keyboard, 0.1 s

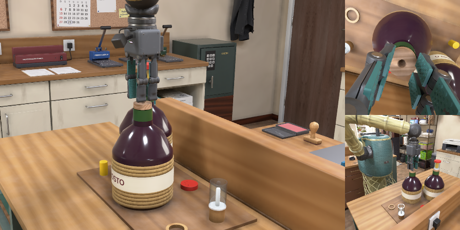R -67 233 1001, 0 100 0, -54 0 84, 32. Camera 516, 1 28 96, 100 -2 0

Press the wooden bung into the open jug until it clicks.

> w1 x8
